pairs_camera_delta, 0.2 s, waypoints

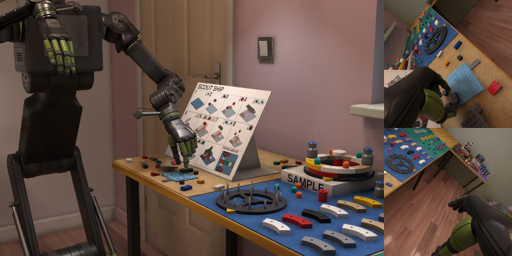R -353 -161 1334, 1 98 18, 57 14 -81, 96, tips 15 -12 123, 21 106 124, 4 106 125, -13 107 122, -28 104 102. L -32 110 1572, 14 97 22, -53 -12 84, 18, tips 15 -24 124, 15 -70 126, 7 -43 74, -10 -40 66, -21 -39 60. Base. Camera 416, -1 -98 -17

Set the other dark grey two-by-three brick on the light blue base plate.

R: position x=+0 y=+0 z=+0 rotation rx=+0.0 ry=+0.0 rz=+0.1 | L: position x=-27 y=-10 z=+14 rotation rx=-0.4 ry=+2.2 rz=+1.9 grip=-1 thumb thumb_x=+0 thumb_y=+0 thumb_z=+0 index index_x=+0 index_y=+0 index_z=+0 middle middle_x=+0 middle_y=+0 middle_z=+0 ring ring_x=+0 ring_y=+0 ring_z=+0 little little_x=+0 little_y=+0 little_z=+0 | base forward=+0 left=+0 turn_left=+0.0
